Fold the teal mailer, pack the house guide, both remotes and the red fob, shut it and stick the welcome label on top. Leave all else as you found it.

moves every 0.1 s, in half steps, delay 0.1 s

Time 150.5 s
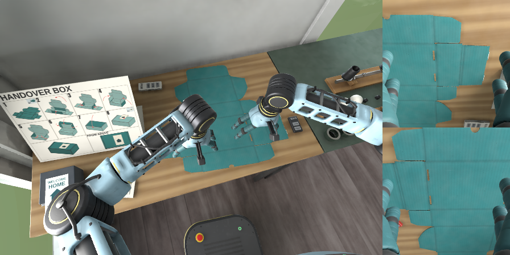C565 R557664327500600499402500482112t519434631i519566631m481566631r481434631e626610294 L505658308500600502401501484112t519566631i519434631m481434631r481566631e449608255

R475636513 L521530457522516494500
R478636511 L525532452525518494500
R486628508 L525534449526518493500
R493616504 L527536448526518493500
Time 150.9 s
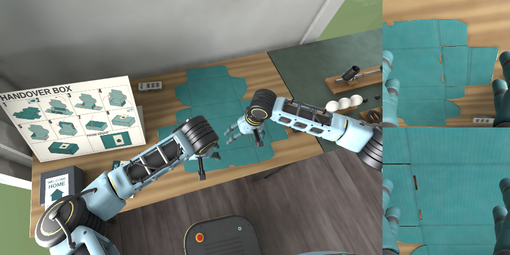C565 R553684329501600499402500482112t519434631i519566631m481566631r481434631e618617292 L508663303503599513400504492112t519566631i519434631m481434631r481566631e446611249

R498594501 L527536448526518493500
R501570497 L527536448528520492500
R504548491 L528536450529520494500
R506534480 L527536448529520494500
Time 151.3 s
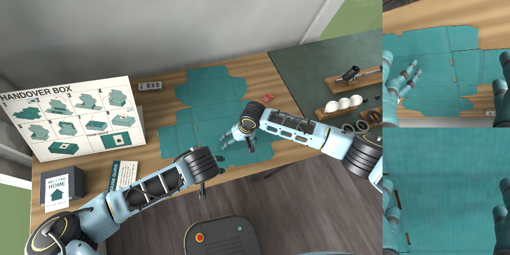C565 R552701330501600500402500482112t519434631i519566631m481566631r481434631e611621289 L512668295509596527400508503112t519566631i519434631m481434631r481566631e442613241

R512520462 L527536448527518495500
R518516442 L527536448526518493500
R523514427 L526536451526518493500
R526514421t501502501i500497501m500498501r500502501e552512485 L526536451526520493500
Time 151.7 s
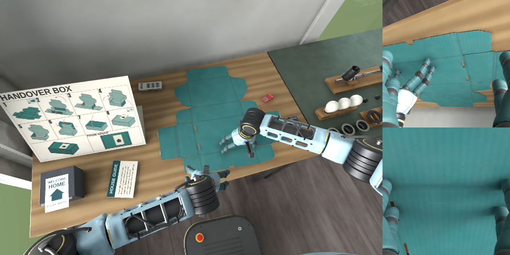C565 R552703326500600501402500483112t518432630i519568630m481568630r481432630e614623287 L517674287515590541402510515112t519566631i519434631m481434631r481566631e440615233

R526514421m500497501 L526536451529520494500
R526514421t501503501i500496502 L528536450529520494500
R526514421m500496501r500503501 L528536450529518494500
R526514423t501504501i500495502m500496501 L528536450526518493500
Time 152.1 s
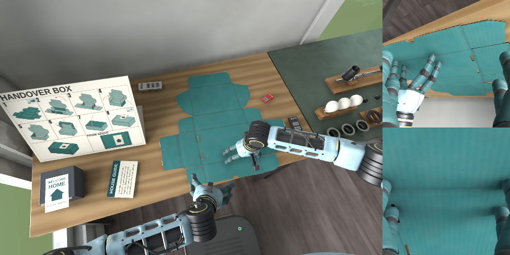C565 R555703315500600502402500482112t518432630i519568630m481568630r481432631e622624285 L521680280523582552404510527112t519566631i519434631m481434631r481566631e439618225

R521514443t501504502m500496502 L527536448526518493500
R514510466t502504502i500494502m500495502r500503501 L525538449527520495500
R506494491i500493503m500495503 L526538451527520495500
R499476514i500493503m500494503r500504502 L526538451527520495500
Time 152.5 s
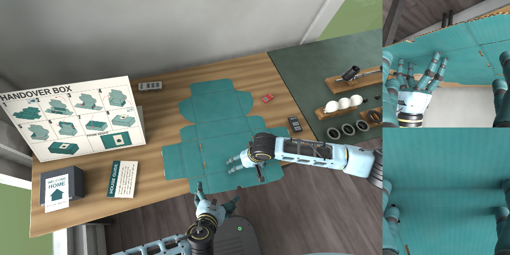C565 R558703307500600501402500482112t518433630i519569630m481568630r481433631e627625283 L525685274530574560407509536112t519566631i519434631m481434631r481566631e439620218

R493470554t501504502i500493503 L526536451528520492500
R484474589t500502500i500496501m500497501r500501500 L527536448526520493500
R481488603t499499499i500502499m500502499r500498499 L524534450526518493500
R483506595t499497499i500504499 L522532456523516495500
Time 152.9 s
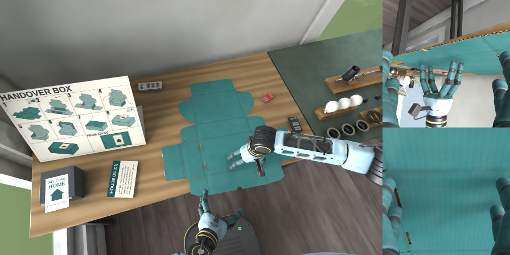C565 R557700313500600500402500482109t520437632i519562633m481563633r481436632e625624285 L530692265541562567413505548112t519566631i519434631m481434631r481566631e441623211

R489522566i500504499 L519528462521514496500
R495530534m500502499 L516522469517512497500
R500526512 L512514478
L509506488506504499500
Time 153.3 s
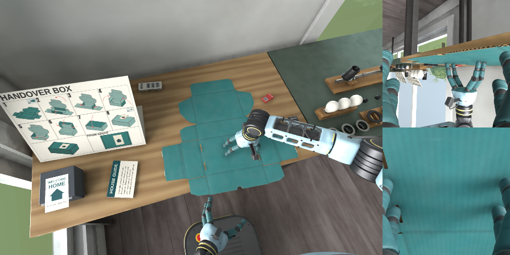C565 R555703325500600500402500482112t519434631i519566631m481565632r481434631e617623288 L533696259548552571417501556112t519566631i519434631m481434631r481566631e444626208

L504502495
Rt500501500
Ri500499500
hold
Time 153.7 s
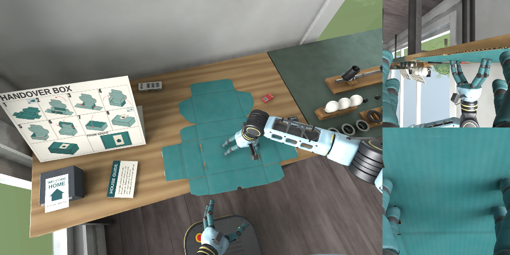C565 R555703325500600500402500482112t519433631i519567631m481566631r481434631e616623287 L534697258549550571418500557112t519566631i519434631m481434631r481566631e445626207

R502510499 L507520500
L518554503e533532515
Rt499501500 L528588507
L528610516
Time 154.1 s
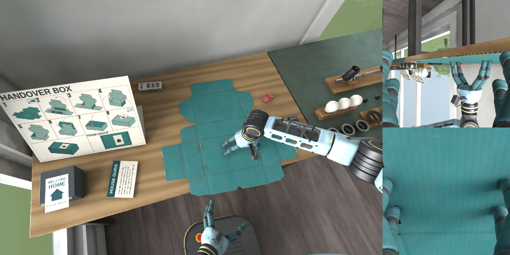C565 R555703325500600500402500482112t519433631i519567631m481566631r481434631e616623287 L534700258549550571418500557112t519566631i519434631m481434631r481566631e446628208

Ri500498500 L523600533
L516564556498498501500
Rt500502501i500498501 L511510564495494503500
L509456553488488507500
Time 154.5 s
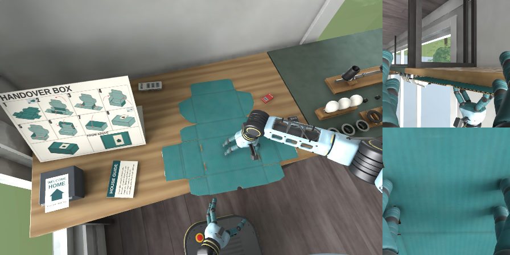C565 R555703325500600500402500482112t518433630i519567630m481566631r481434631e616623287 L538715262549549572418500557112t519566631i519434631m481434631r481566631e456636212

Rm500499501r500500501 L509418541481482511500e476484507
L508400540473476514500e477482519
Rr500501501 L506400555467472518500
Rt500502501 L506410571460472520500
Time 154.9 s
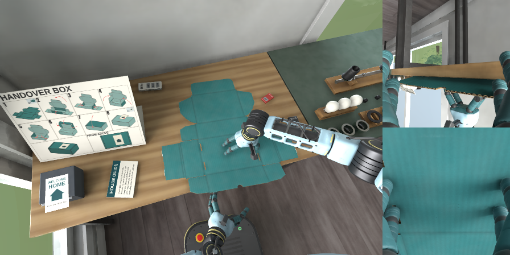C565 R555703326500600501402500482112t519434631i519567631m481566631r481433631e616623287 L539708269542555572414500551112t519566631i519434631m481434631r481566631e455635214

Ri500497501r500501500 L504430587457474522500
Rm500499500 L501452598459478518500
Ri500497502 L496476601469484514500r500502499
Ri500497502 L491500597480492510500r500503499
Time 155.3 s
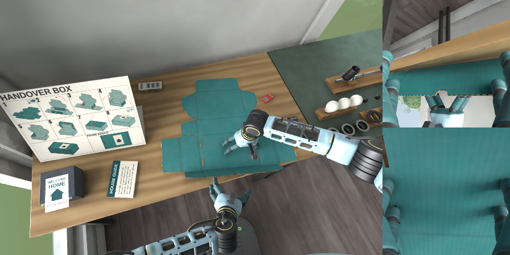C565 R554703326500600501401500483112t519435631i519567631m481567631r481433631e616623287 L539695282523575562406501534112t519566631i519434631m481434631r481564632e457635224

Rt500500501 L491514578491496505500
Ri500496502m500497501 L493514549
Ri500495502r500502500 L497502511
L504486472
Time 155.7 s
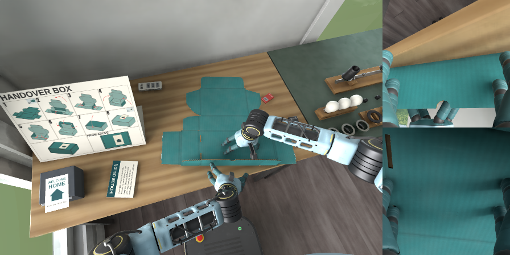C565 R555703326500600501401500483112t519434632i519568631m481567631r481433631e616623287 L538696295517581556404500529112t519566631i519434631m481434631r481566631e461635232

L509482438506506499500
Ri500495501 L511488411514512496500
Rt500502500r500502501 L504498399524516493500e459490434
Ri500495501 L487504398530520488500e445478426
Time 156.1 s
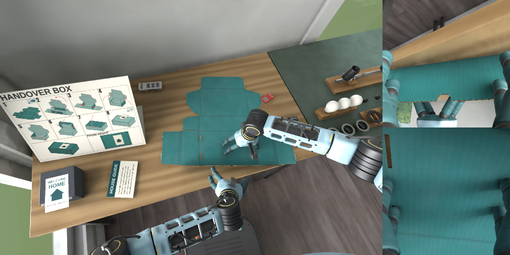C565 R555703326500600500401500483112t519433632i519567631m481566631r481433630e616623287 L538694288519579558405500531112t519566631i519434631m481434631r481566631e459635228

L468498409528520488500
Ri500495502 L450484425520516490500r500499500
Ri500494502 L450476449513510494500
Rr500503501 L466480472
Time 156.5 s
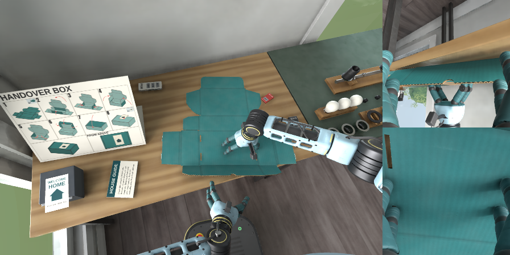C565 R555703326500600501401500483112t519434631i519567630m481566631r481433631e616623287 L535693274530569566409500541112t519566631i519434631m481434631r481567631e449631217

hold
Rr500503502
Rm500497501
Ri500494503
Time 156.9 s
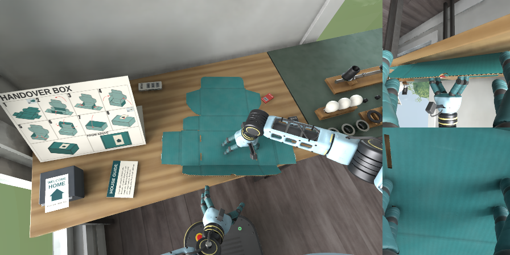C565 R555703326500600501401500483112t519434631i519566631m481566631r481433631e616623287 L530691270532567567410500543112t519566631i519434631m481434631r481566631e445627214

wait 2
Rr500504501
L503502501
hold
L503500501
Rm500498502
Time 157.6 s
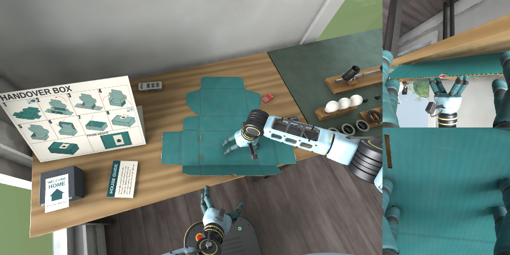C565 R555703326500600501401500483112t519434631i519566631m481566631r481434631e616623287 L531691270532567567410500543112t519566631i519434631m481434631r481566631e445627214

Ri500494502
hold
R502508496 L501502502
R499494498499502498500 L500510507500504500500
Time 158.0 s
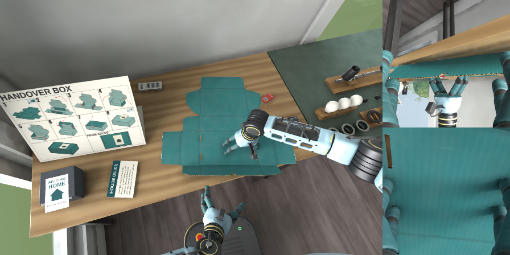C565 R555703326500600501401500483112t519434631i519566631m481566632r481434631e616623287 L531691270532567567410500543112t519566631i519434631m481434631r481566631e445627214

R492478502499506498500 L501522513502510499500
R474476516499516498500t500502500m500497500 L500530519503516498500
R458480528500524500500t500500499i500499500m500499500r500501500 L500534519503518498500
R457500526500524500500t500499500i500503499m500501499r500498500 L498534520503518498500
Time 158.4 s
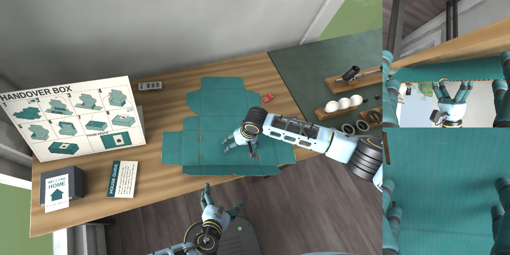C565 R553701327500600500401500488109t519436631i519561633m481564632r481437632e615622288 L531694273536566566412500547112t519566631i519434631m481434631r481566631e445627215

R468518520502520499500t500498500i500505498m500502499r500497499 L498536520503518498500
R483532510m500502499 L499536522503518498500
R493534504 L499530522503516498500
R500526500 L503506531497508502500
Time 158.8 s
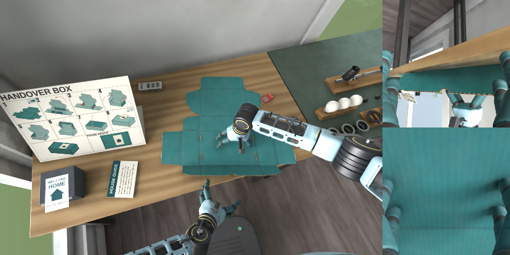C565 R547703331501600500400501498112t519434631i519565631m481565632r481434631e606622288 L531699276542564564416500555112t519566631i519434631m481434631r481566631e445627217

L505478542490500506500
L505462558481490511500
R502522499i500501500 L507458566476484515500
Rt500502501 L509464572473482517500r500501500
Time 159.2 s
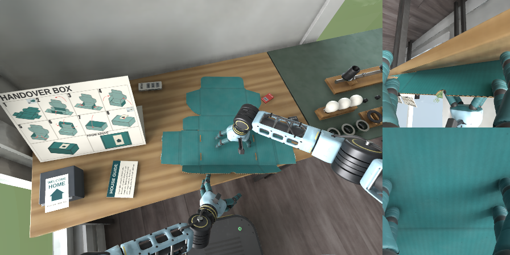C565 R547703331500600501400500498112t519433631i519565631m481565631r481433631e605622288 L531697283540569561417500555112t519566631i519434631m481434631r481565631e445626223

Ri500502500r500502501 L511472575473482517500
Rm500502500 L508484577478486514500
R502522499499500498500t500503501 L506498578485490509500r500503499
Rm500502499 L501510574491496505500
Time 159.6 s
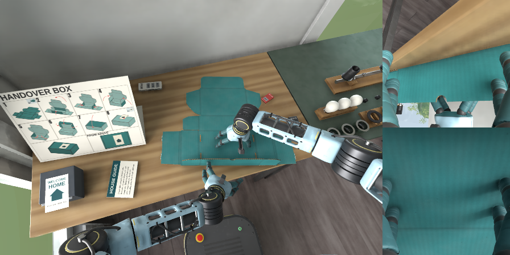C565 R547703331500600501400500498112t519433631i519565632m481566632r481433631e605622288 L532694294529579554412500547112t519566631i519434631m481434631r481564632e449625236

Ri500502499r500502501 L500518566
L498518546
Rt500503501 Lr500504499
Rr500503501 L498506513
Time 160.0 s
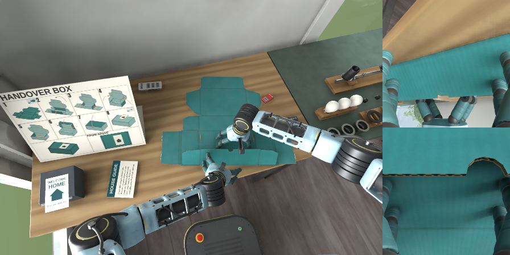C565 R547703331500600500400500498112t519433631i519566631m481566631r481433631e604622288 L532696302527581552411500546112t519566631i519434631m481434631r481565631e453625242

Ri500502499 Lr500503499
Rt500503501
hold
L498496492r500503498
Rr500503501 L497486469e482492490
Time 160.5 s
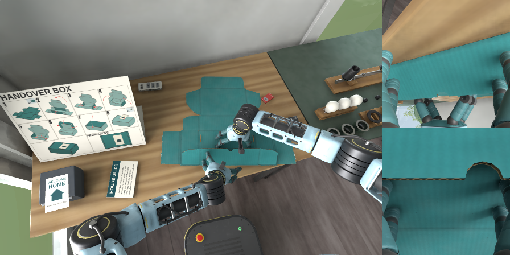C565 R547703331500600501400500498112t519433631i519566631m481566631r481433631e604622288 L532696303527581553411500546112t519566631i519434631m481434631r481566632e454625242

Ri500502500 L495482442503504498500
Rt500504502 L494488417509508495500r500502499
L490504407517514490500
L488520409525520483500r500499500
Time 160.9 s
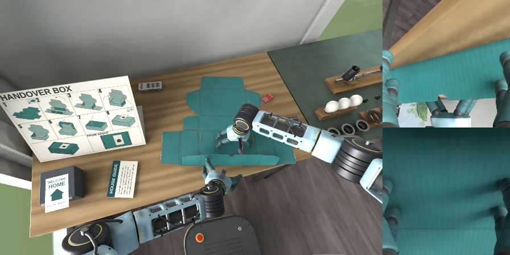C565 R547703331500600500400500498112t519434631i519566631m481566631r481434631e605622288 L532694294529579554412499548112t519566631i519434631m481434631r481568630e450624239

R500522496500496500500r500503502 L497520411525512483500
R499522491500488500500 L513504410519492489500r500498501
R499522487500482500500 L527484411512472493500
R501520483499476498500 L536470413508458498500
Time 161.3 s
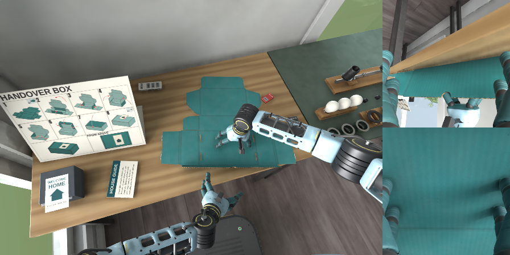C565 R547703331500600500400500496112t519433631i519567631m481566631r481433631e605622288 L532695280536570562414500550112t519566631i519434631m481434631r481567630e446626225

R500520481499472498500r500505502 L530470430505460497500
R502518480500470500500t499505502r500506503 L519478455503472498500
R501518478500470500500i500497501m500498501r500507502
R501518478500470500500i500495502m500497502r500508503
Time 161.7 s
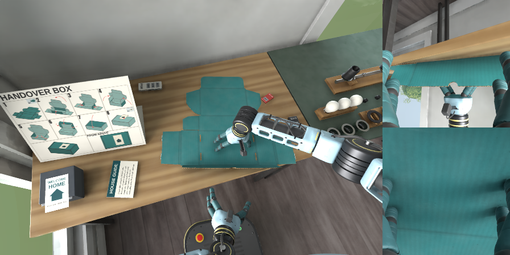C565 R547703329501600500401501485112t519433631i519571629m481569630r481431630e605623288 L536691270525567570406500534112t519566631i519434631m481434631r481566631e451632215

R501518483498474501500i500494502r500509503 L502500499
R502518487498480501500i500493503m500496503
Ri500493503m500495503r500509503
R502518492t498505502i500492503m500494502
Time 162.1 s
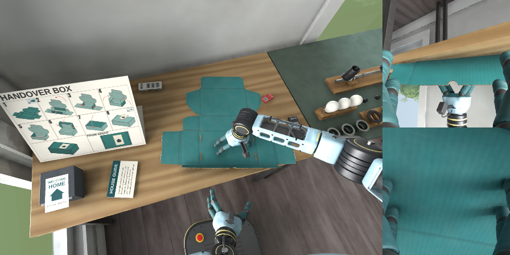C565 R546703327500600501404501473112t519433631i519570630m481569630r481432631e607623288 L536691269524567570405500532112t519566631i519434631m481434631r481566631e452633214

Ri500492503m500494502
Ri500492503m500493502r500509503
Rt498506502i500491503
Rm500493502r500510503
R501506490500498500500i500491503m500493502e503498501 L488494507493490500500t500488500i500512500m500512500r500488500
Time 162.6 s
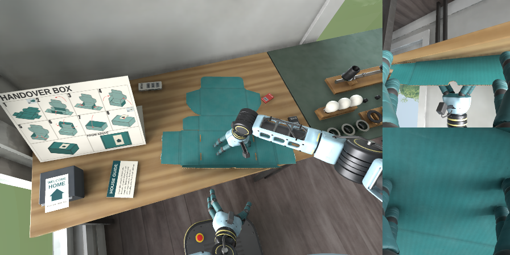C565 R546703327500600501404500472112t519433631i519568630m481568630r481433631e607623288 L536691269524567570405500532112t519566631i519434631m481434631r481566631e452633214

R492486484503504501500i500490503m500492502e510494505 L467484515480472498500
R474474469507520500500 L439468530464448494500t500489500i500511500m500511500r500488500
R449472447513540502500i500493503m500494502 L415454541448428492500t500489499i500510499m500510499r500489499
R443480430515546502500t501499499i500501500m500501500r500498499 L397444547435412490500t500489500i500511500m500511500r500489500e492490537
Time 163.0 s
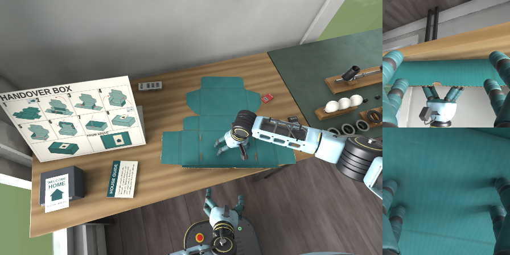C565 R544701324500600503402501478106t517438633i519560633m481562632r481441633e608622288 L530688272513575565401505515091t519553631i519446631m481446631r481554631e451632214

R456500421511536503500t501496499i500505499m500504499r500494498 L388440550429404487500t500498500i500504500m500504500r500496500
R482510424507516503500i500506498m500505499r500493498 L386444556427402481500t500487500i500521500m500521500r500479500
R507512428501498502500t501497499 L393452566430402470500t500496500i500505500m500505500r500495500
R523506430501486502500 L404462573438404453500t500484499i500522498m500522498r500477498
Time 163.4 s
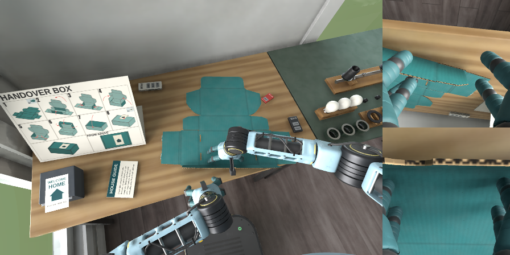C565 R538701313500600509400501496112t518435632i519564632m481565631r481436632e607625286 L511680280495594534408509461066t519542631i519460632m481460632r481540632e450631220

R531502427500478500500 L418476581452404438500t500503499i500495499m500495499r500505499
R532502429500476500500i500501500 L428488586464406426500t500505500r500507500
R533502428499476498500 L438500590474406420500
R533500428499476498500 L442506592480408418500
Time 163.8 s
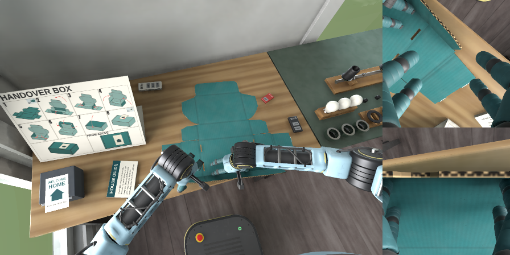C565 R542701302499600510401500486112t519434631i519566631m481566631r481435631e615627283 L498677292517598508445516418065t519541631i519460631m481460631r481539631e449629223

R534500430499476498500 L445510590485408418500
R529500440497480499500 L450512582486414424500
R518500461498486501500 L458512570490424434500
Ri500499500 L469510552493444450500
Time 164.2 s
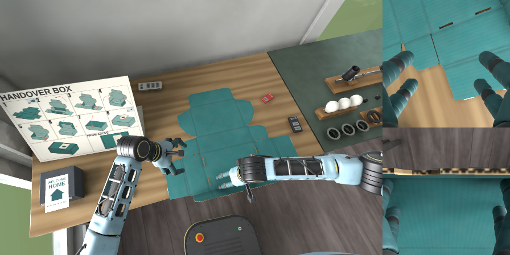C565 R546701292498600509403500475112t519434631i519567631m481566631r481435631e621628281 L492678305549586514493520402070t519543631i519457631m481457631r481543631e451631222

L481506530497466472500
hold
hold
hold
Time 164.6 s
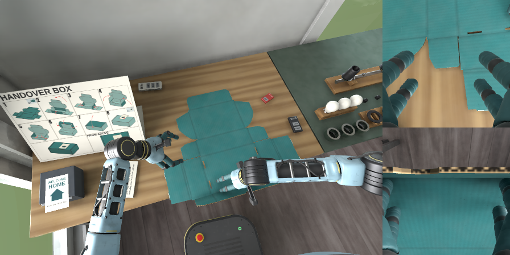C565 R547701290497600509404500472112t519434631i519566631m481566631r481435631e623628281 L488679312562574525521515403070t519543631i519457631m481457631r481543631e454633222

R502500499 L503500498
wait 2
R503502501
L503498498
hold
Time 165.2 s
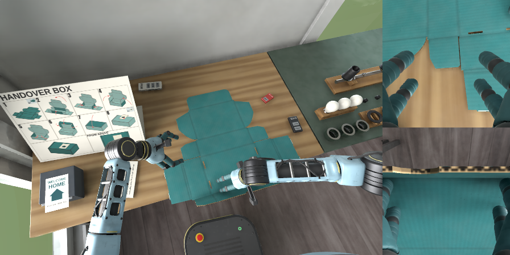C565 R547701290497600508404500472112t519434631i519566631m481566631r481435631e623628281 L488679312562574526522515404070t519543631i519457631m481457631r481543631e454634222

hold
hold
R502502499507500500500 L496508517503484486500
R502504499514502503500 L491516539508466471500
